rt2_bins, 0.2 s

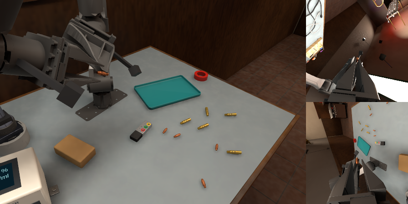R 291 110 310, 2 87 -50, 10 -50 -86, 26. L 283 136 299, 69 -73 6, 35 40 85, 6. Camera 584 -111 527, -46 64 -62, 79 62 5

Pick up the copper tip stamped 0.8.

0 128 128 128 128 128 128 198 128 128 128 128 128 128 249
